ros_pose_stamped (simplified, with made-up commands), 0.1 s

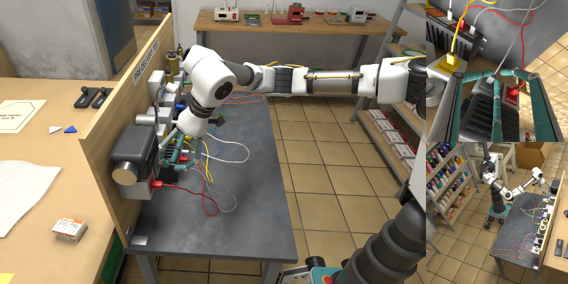R 695 -96 209, 41 0 -91, 0 100 0, 19, tips 0 -16 199, 14 8 199, -14 8 199. Base. Camera 554 432 740, 4 -77 -64, -100 -5 1
pose: {position: {x: 0.6954, y: -0.0957, z: 0.2090}, orientation: {x: -0.001, y: 0.978, z: -0.001, w: 0.210}}
gripper: {position: 0.0194}
thumb: {thumb_x: 0.0000, thumb_y: -0.0165, thumb_z: 0.1995}
index: {index_x: 0.0139, index_y: 0.0083, index_z: 0.1995}
middle: {middle_x: -0.0136, middle_y: 0.0078, middle_z: 0.1991}
base: {forward: 0.0000, left: 0.0000, turn_left: 0.000}

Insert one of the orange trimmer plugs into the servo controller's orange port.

pose: {position: {x: 0.6787, y: -0.0961, z: 0.2256}, orientation: {x: -0.001, y: 0.978, z: -0.001, w: 0.211}}
gripper: {position: 0.0225}
thumb: {thumb_x: 0.0000, thumb_y: -0.0185, thumb_z: 0.1995}
index: {index_x: 0.0159, index_y: 0.0093, index_z: 0.1995}
middle: {middle_x: -0.0156, middle_y: 0.0088, middle_z: 0.1991}
base: {forward: 0.0001, left: 0.0000, turn_left: 0.000}
